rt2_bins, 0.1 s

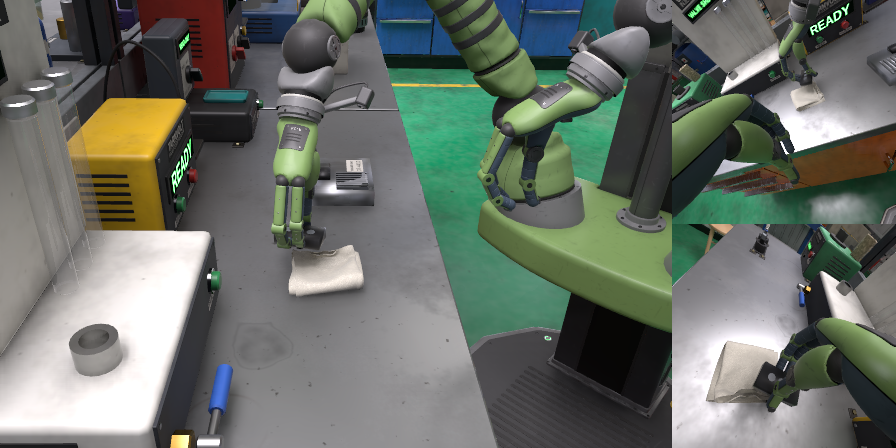R 625 -268 58, -2 -2 -100, 87 49 -3, 35, tips 15 17 147, 23 68 143, 6 68 144. L 465 -27 145, 0 0 -100, -84 55 0, 22, tips 15 -22 147, 23 -59 144, 6 -59 144. Camera 1117 272 503, -62 -59 -51, -70 72 2

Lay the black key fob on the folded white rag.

0 127 132 128 128 128 142 211 128 128 128 128 128 128 128 128 128 128 128 128 128 128 128 208 128 128 128 128 128 128 128 128 128
